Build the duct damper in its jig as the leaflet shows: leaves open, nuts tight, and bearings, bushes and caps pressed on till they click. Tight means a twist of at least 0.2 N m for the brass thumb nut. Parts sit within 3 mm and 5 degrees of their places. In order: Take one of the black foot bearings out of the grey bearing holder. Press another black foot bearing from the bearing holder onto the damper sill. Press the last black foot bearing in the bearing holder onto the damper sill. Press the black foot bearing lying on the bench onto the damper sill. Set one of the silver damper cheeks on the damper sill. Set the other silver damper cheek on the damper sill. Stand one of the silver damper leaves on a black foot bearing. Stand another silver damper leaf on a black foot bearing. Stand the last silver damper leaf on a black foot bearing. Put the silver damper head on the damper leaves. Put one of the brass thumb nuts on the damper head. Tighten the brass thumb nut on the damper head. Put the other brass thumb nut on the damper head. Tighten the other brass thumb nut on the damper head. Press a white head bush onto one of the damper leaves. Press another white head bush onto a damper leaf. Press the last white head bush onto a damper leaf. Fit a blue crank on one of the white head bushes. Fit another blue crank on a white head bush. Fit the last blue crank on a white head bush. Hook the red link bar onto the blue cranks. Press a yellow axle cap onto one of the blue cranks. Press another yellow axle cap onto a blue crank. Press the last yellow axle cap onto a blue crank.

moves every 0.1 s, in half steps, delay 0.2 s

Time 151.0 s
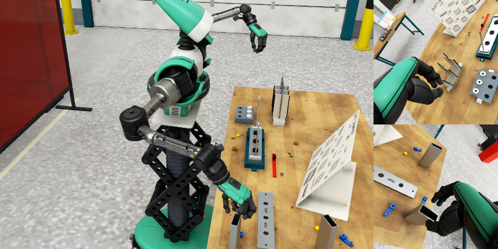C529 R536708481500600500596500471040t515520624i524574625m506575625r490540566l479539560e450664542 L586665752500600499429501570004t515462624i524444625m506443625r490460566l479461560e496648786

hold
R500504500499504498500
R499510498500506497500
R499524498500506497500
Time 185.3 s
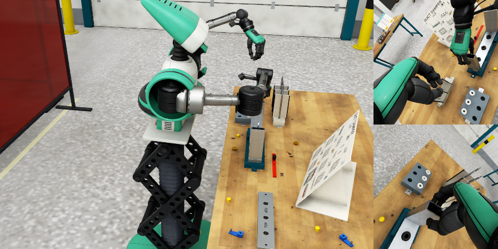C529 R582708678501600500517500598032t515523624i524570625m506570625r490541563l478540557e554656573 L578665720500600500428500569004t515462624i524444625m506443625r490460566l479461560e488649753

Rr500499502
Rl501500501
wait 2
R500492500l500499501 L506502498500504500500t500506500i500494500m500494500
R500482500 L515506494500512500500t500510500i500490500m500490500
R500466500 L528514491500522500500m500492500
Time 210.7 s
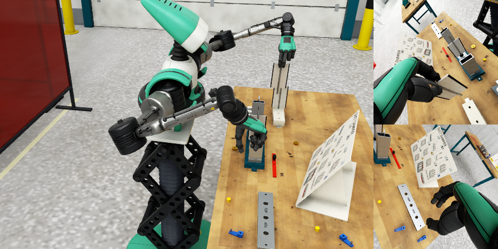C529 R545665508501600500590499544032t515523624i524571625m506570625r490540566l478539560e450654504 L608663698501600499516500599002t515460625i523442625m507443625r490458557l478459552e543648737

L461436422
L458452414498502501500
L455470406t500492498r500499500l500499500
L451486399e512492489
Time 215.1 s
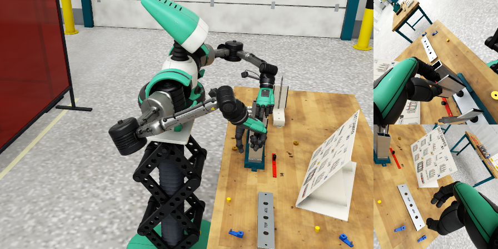C529 R545665508501600500590499544032t515523624i524571625m506570625r490540566l478539560e450654504 L575704626500600498521502598002t514460625i523442625m507443625r490457557l478458552e553660728

L499510498
L498510497
L499510498
L499508498
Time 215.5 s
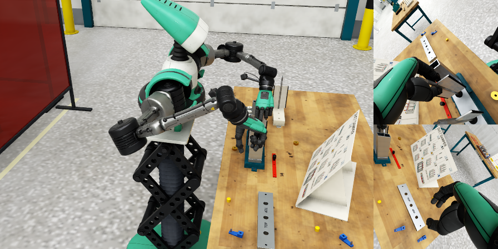C529 R545665508501600500590499544032t515523624i524571625m506570625r490540566l478539560e450654504 L574706625500600498521502598002t514460625i523442625m507443625r490457557l478458552e553661727

L499508498
L499506498
L499504498
hold
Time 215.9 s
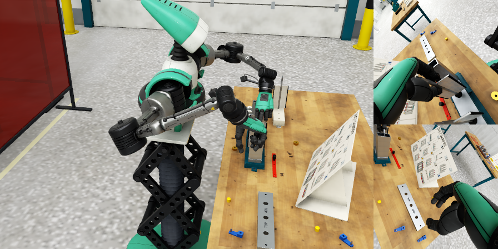C529 R545665508501600500590499544032t515523624i524571625m506570625r490540566l478539560e450654504 L574708625500600498521502598002t514460625i523442625m507443625r490457557l478458552e553662727

L498500501
hold
hold
hold
Lt500496498i500502499m500502499
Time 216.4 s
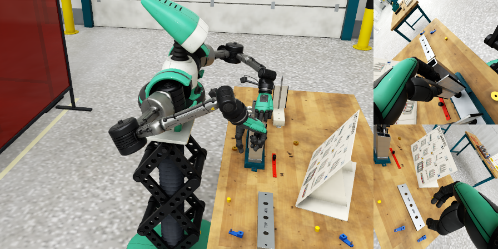C529 R545665508501600500590499544032t515523624i524571625m506570625r490540566l478539560e450654504 L574709625500600498521502598002t514460625i523442625m507443625r490457557l478458552e553662727

Lt500499500i500501500m500501500
Lt500501500i500499500m500499500
Lt500501500i500498500m500498500
Lt500502500i500497500m500497500
Lt500503500i500497500m500497500
Lt500510500i500493500m500493500r500501502l500501501
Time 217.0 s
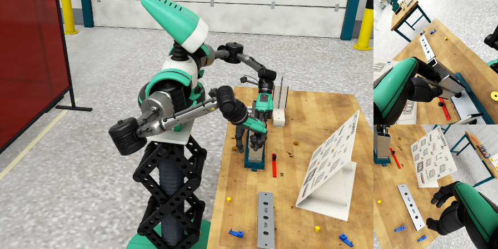C529 R545665508501600500590499544032t515523624i524571625m506570625r490540566l478539560e450654504 L574709625500600498521502598006t514462625i524441625m507441625r490457557l478458552e553662727

Lt501508499i500495500m500495500r500500504l500502505
Li500498500m500498500r500501504l500501504
L500500500i500501500l500500502
Lr500500502l501501503
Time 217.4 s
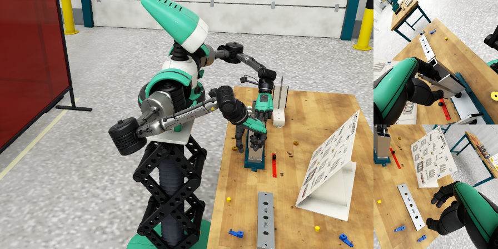C529 R545665508501600500590499544032t515523624i524571625m506570625r490540566l478539560e450654504 L574709625500600498521502598020t515470625i524434625m507435626r490458560l478460555e553662727

Lr500500502
Ll501501503
Lr500500502
hold
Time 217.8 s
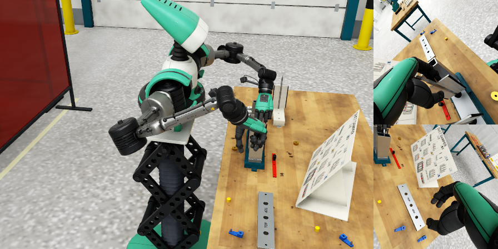C529 R545665508501600500590499544032t515523624i524571625m506570625r490540566l478539560e450654504 L574709625500600498521502598020t515471624i524436625m507436625r490459563l479461559e553662727

Lr500500502
Lr500501501
hold
Lr500501501
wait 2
L500492500
L500482500
L500468500e503482500
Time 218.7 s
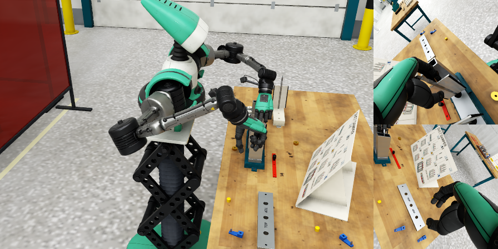C529 R545665508501600500590499544032t515523624i524571625m506570625r490540566l478539560e450654504 L574708625500600498521502598020t515471624i524436625m507436625r490460566l479461559e553662727

L500454500
L500438500
L500428500
L500424500500498500500
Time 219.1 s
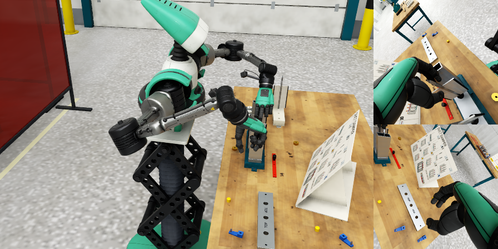C529 R545665508501600500590499544032t515523624i524571625m506570625r490540566l478539560e450654504 L574699625500600498521502598020t515471624i524436625m507436625r490460566l479461559e553658727

L501422502501494502500t500502500i500498500m500498500
L502422503501484502500e500464500
L504426509500472500500
L511438524500458500500
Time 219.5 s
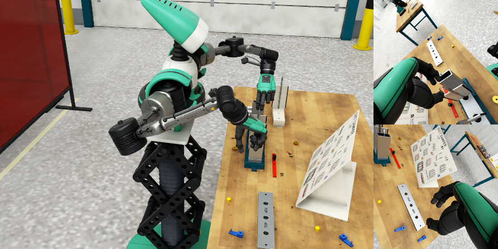C529 R545665508501600500590499544032t515523624i524571625m506570625r490540566l478539560e450654504 L574682625500600498515502599023t515472624i524434625m507434625r490460566l479461559e554652727

L517452542501446502500
L527468562501438502500
L533484578502436499500
L538494587502436499500
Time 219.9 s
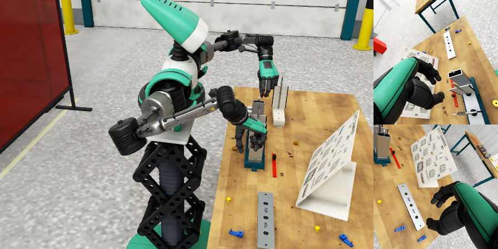C529 R545665508501600501590499544032t515523624i524571625m506570625r490540566l478539560e450654504 L578672634500600498477502597024t515473624i524434625m507434625r490460566l479461559e547647734

L539498588501434502500
L540500590501434502500
L539500591503436500500
L539500591503436500500
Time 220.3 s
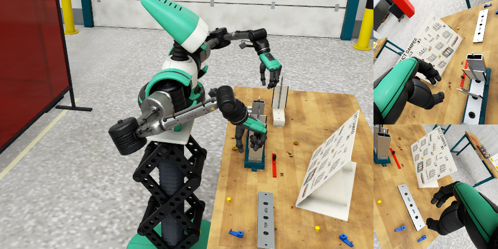C529 R545665508501600501590499544032t515523624i524571625m506570625r490540566l478539560e450654504 L586671653501600498434502575024t515473624i524434625m507434625r490460566l479461559e533648744

L539500588503434500500
L539500588502434499500
L540500590502436499500
L540502590503436500500
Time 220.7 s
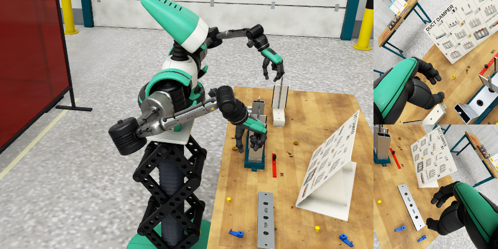C529 R545665508501600500590499544032t515523624i524571625m506570625r490540566l478539560e450654504 L594671672501600499407502536024t515473624i524434625m507434625r490460566l479461559e524649748

L540504590504434502500
L539508588503434500500
L541512587503436500500
L541518587501436502500
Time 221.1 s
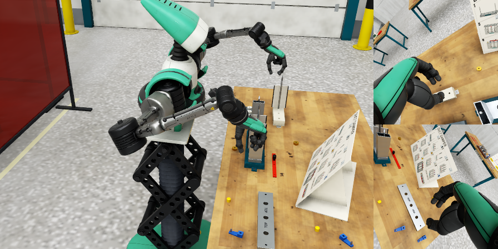C529 R545665508501600500590499544032t515523624i524571625m506570625r490540566l478539560e450654504 L602672692501600499401501488024t515473624i524434625m507434625r490460566l479461559e522649749

L539524586501434502500
Re501500502 L539526586503434500500e520496493
L538526587503436500500
L538524587503436500500
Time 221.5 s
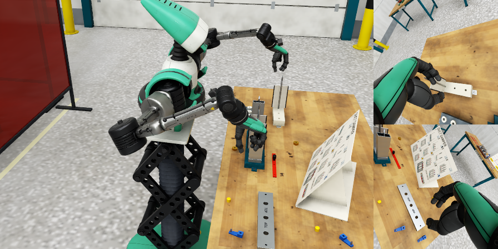C529 R545665508501600500590499544032t515523624i524571625m506570625r490540566l478539560e450654504 L611676713501600499421500439024t515473624i524434625m507434625r490460566l479461559e524650748

L538530587501436502500
L537530580501440502500
L533534570503446500500
L525536554503458500500e529502486
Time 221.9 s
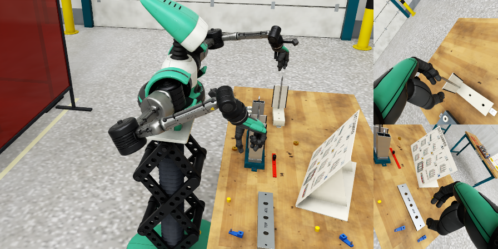C529 R545665508501600500590499544032t515523624i524571625m506570625r490540566l478539560e450654504 L618681729501600499452499412024t515473624i524434625m507434625r490460566l479461559e531650745

L518536537501472502500e523500488
Re498500501 L510528520500484500500
L504520505
L500512500
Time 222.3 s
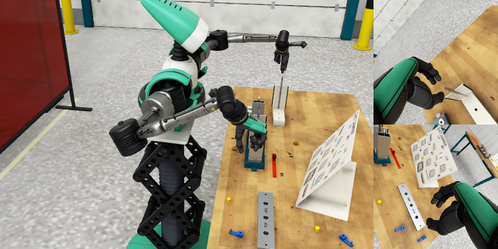C529 R545665508501600500590499544032t515523624i524571625m506570625r490540566l478539560e450655504 L622688738500600499474499404024t515473624i524434625m507434625r490460566l479461559e535651743

hold
hold
hold
L502502499502496503500
L502506499504490505500
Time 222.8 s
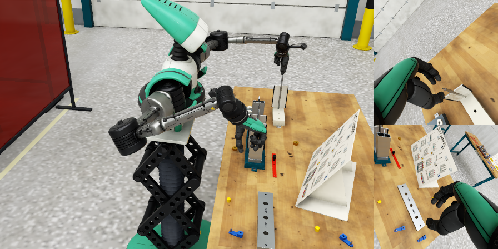C529 R545665508501600500590499544032t515523624i524571625m506570625r490540566l478539560e450654504 L622690738501600499474500403024t515473624i524434625m507434625r490460566l479461559e535651743

L503514498503486508500
L504522499503484508500
L503534500502488506500
L500542500501494504500
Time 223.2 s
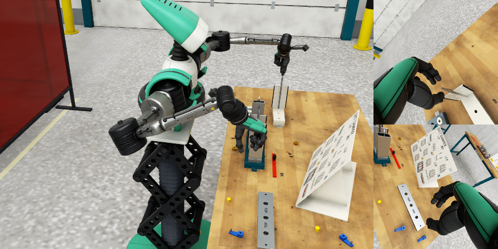C529 R545665508501600500590499544032t515523624i524571625m506570625r490540566l478539560e450654504 L623693738496600501483501401024t515473624i524434625m507434625r490460566l479461559e540652740

L500548500
L500550500
L498550501
L498548501
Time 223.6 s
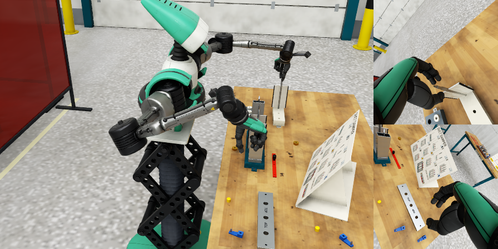C529 R545665508501600500590499544032t515523624i524571625m506570625r490540566l478539560e450654504 L623702738493600502486501401024t515473624i524434625m507434625r490460566l479461559e541654739

L500540500
L500532500
L500520500
L500510500
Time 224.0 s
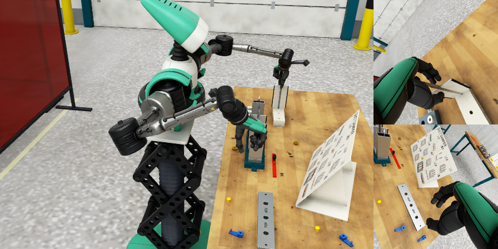C529 R545665508501600500590499544032t515523624i524571625m506570625r490540566l478539560e450654504 L623712738494600502485501401024t515473624i524434625m507434625r490460566l479461559e541657739

hold
hold
Lt500497500i500502500m500503500
Lt500495500i500504500m500505500
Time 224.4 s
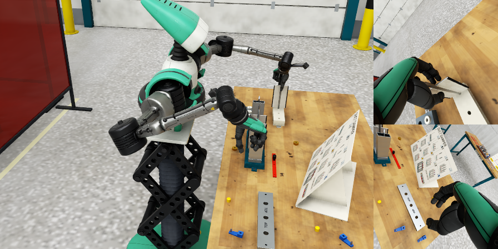C529 R545665508501600500590499544032t515523624i524571625m506570625r490540566l478539560e450654504 L623713738494600502485501401024t515473624i524434625m507434625r490460566l479461559e541657739

Li500504500m500506500
Lt500496500i500504500m500506500
Lt500496500i500504500m500506500
Li500505500m500506500
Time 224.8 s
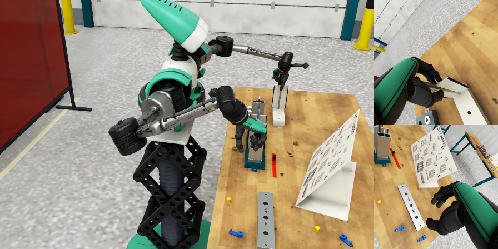C529 R545665508501600500590499544032t515523624i524571625m506570625r490540566l478539560e450654504 L623713738494600502485501401014t515468624i524438625m507441626r490460566l479461559e541657739

Lt500496500i500505500m500506500
Lt500496500i500505500m500505499
Lt500501500i500505500m500501499
Li500505500
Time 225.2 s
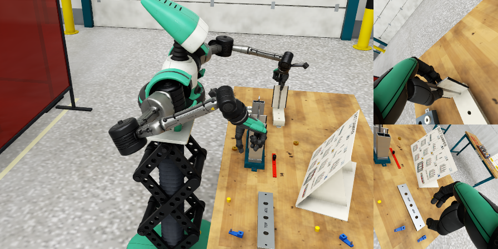C529 R545665508501600500590499544032t515523624i524571625m506570625r490540566l478539560e450654504 L623713738494600502485501401005t515465625i524444625m507446626r490460566l479461559e541657739

Lt500495499i500501500m499503499
Lt500489497i499501498m499505498r500500498l500499498
Lr500500497l501500497
Li499503499m500506498l501500497
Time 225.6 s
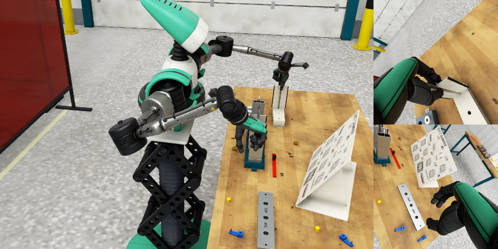C529 R545665508501600500590499544032t515523624i524571625m506570625r490540566l478539560e450654504 L623713738494600502485501401003t515464624i524446625m506447625r491460566l479461559e541657739

Li499504499r500500497l500500498
Lr500500497l500500498
Ll500500498
Lr499500497l500499498
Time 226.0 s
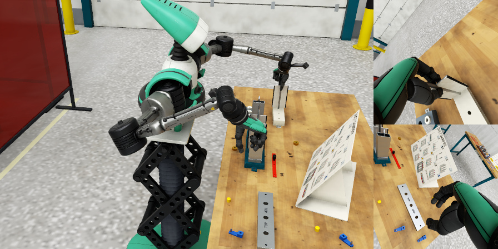C529 R545665508501600500590499544032t515523624i524571625m506570625r490540566l478539560e450654504 L623713738494600502485501401002t515464624i523446625m507448626r491460562l479461556e541657739

hold
Lr500499498l500499498
hold
hold
Lm499505497r499499499l500499499
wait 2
L500492500i500503499r500499499
L500482500
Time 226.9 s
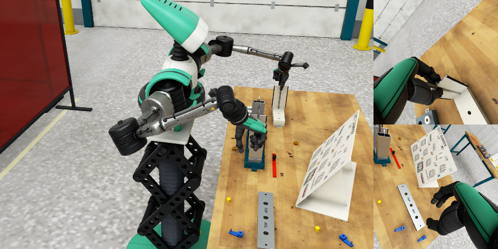C529 R545665508501600500590499544032t515523624i524571625m506570625r490540566l478539560e450654504 L623713738494600502485501401002t515464624i523446625m507448625r490458557l478458552e541657739

L500468500
L499454498
L496440495500504500500e494480505
L496430491500510500500e490478507
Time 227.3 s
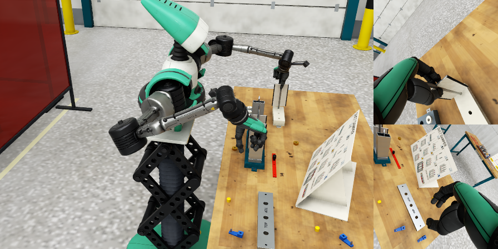C529 R545665508501600500590499544032t515523624i524571625m506570625r490540566l478539560e450654504 L623709738494600502485501401002t515464624i524446625m507448625r490458557l478458552e541656739

L490428480500522500500e484478512
L484430472501534502500
L478428461500546500500
L474430452500556500500
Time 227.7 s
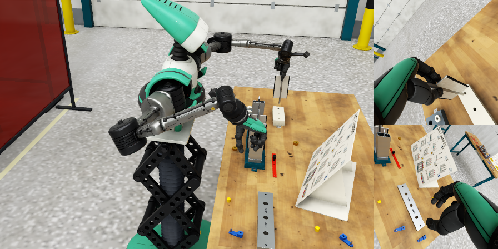C529 R545665508500600500590499544032t515523624i524571625m506570625r490540566l478539560e450654504 L621694735494600503474501403002t515464624i524446625m507448625r490458557l478458552e537651742

L470432447498562501500
L471434444498562501500
L472432446498562501500
L472432446498564501500
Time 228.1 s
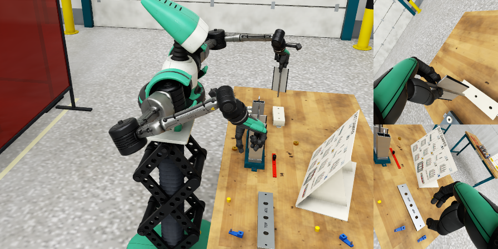C529 R545665508501600500590499544032t515523624i524571625m506570625r490540566l478539560e450654504 L616680725496600505437501422002t515464624i524446625m507448625r490458557l478458552e529649746

L472434446498564501500
L469440443498562501500
L467452440498562501500
L463464435498562501500
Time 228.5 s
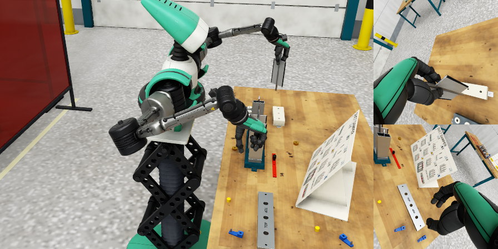C529 R545665508501600500590499544032t515523624i524571625m506570625r490540566l478539560e450654504 L610666713498600507409501459002t515464624i524446625m507448625r490458557l478458552e524648748

L461476429497564500500
L459488426497564500500
L457496422498564501500
L457498420498564501500
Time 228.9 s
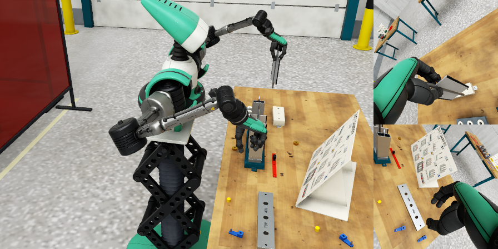C529 R545665508501600500590499544032t515523624i524571625m506570625r490540566l478539560e450654504 L602659699502600508400501505002t515464624i524446625m507448625r490458557l478458552e521648749

L457498420498564501500
L457500420498562501500
L458502421497562502500
L461506424497564502500e514494492
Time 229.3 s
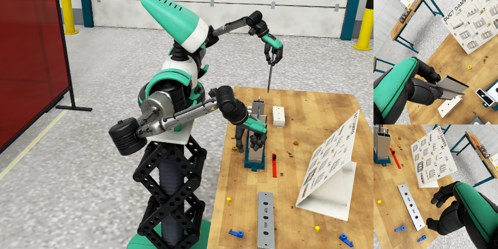C529 R545665508501600500590499544032t515523624i524571625m506570625r490540566l478539560e450654504 L593659682505600508413501550002t515464624i524446625m507448625r490458557l478458552e521648749

L466518435497564502500
L473532450498564501500
L483554468498564501500
L491570482497562502500
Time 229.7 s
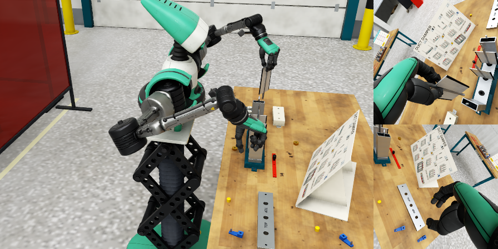C529 R545665508501600500590499544032t515523624i524571625m506570625r490540566l478539560e450654504 L585662667508600505445500584002t515464624i524446625m507448625r490458557l478458552e525647748

L495582494497562502500
L500586500497562500500t500492498i499503499m499506497
L501588502497558500500
L500584500498550501500
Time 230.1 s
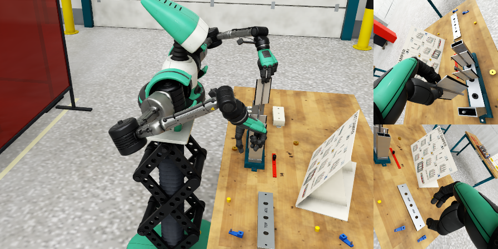C529 R545665508501600500590499544032t515523624i524571625m506570625r490540566l478539560e450654504 L583677663508600500489500599002t515464624i524446625m506448625r490458557l478458552e526650747

L498574501500538500500
L500560500499528498500e514504495
L500540500500516500500e508502497
L498522501
